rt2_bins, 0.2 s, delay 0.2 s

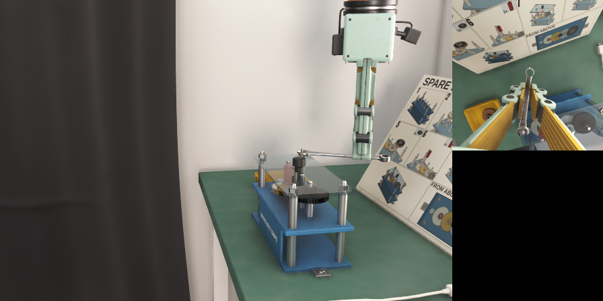R 661 -751 153, 3 -2 -100, -90 44 -3, 12. Base. Camera -143 -348 370, 95 -17 -25, -18 -98 0

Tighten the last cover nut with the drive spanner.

0 119 136 128 128 129 100 255 128 128 128
